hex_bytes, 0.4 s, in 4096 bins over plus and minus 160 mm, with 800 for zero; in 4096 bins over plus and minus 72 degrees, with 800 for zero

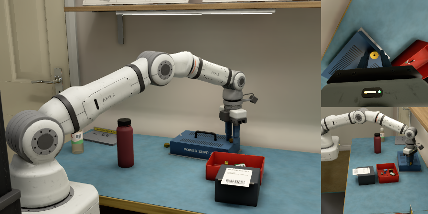R 260 476 1399, 1 100 0, 42 0 -91, 34. Base. Camera 546, 0 24 97, 100 2 0

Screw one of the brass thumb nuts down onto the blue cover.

8007FB7FD7FF7FF7F6FED800800800
